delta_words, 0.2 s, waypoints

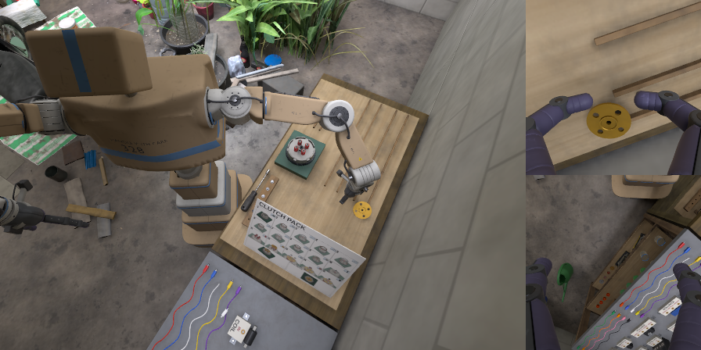R -596 687 144, 0 100 0, 100 0 4, 126, tips 0 -74 146, 0 74 147. L 331 1047 349, 14 98 11, 70 -17 69, 39, tips 0 28 130, 0 -28 131. Base. Camera 1961, -4 92 39, 100 4 0

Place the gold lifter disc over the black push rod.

R right 0 tipaway 0 L right 34 down 12 near 38 tipnear 1 ccw 4 tipright 3 close 1t500500500i500500500 B500500500
